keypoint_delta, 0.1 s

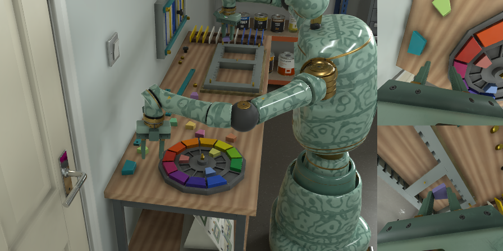R 188 821 2153, 0 100 1, -84 0 55, 32. L -128 900 1261, -8 99 -8, 99 9 12, 47. Base. Camera 973, 0 53 85, 100 1 0

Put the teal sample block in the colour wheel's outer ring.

R500500500489500508511500493 L464506512485501483484493500 B500500500
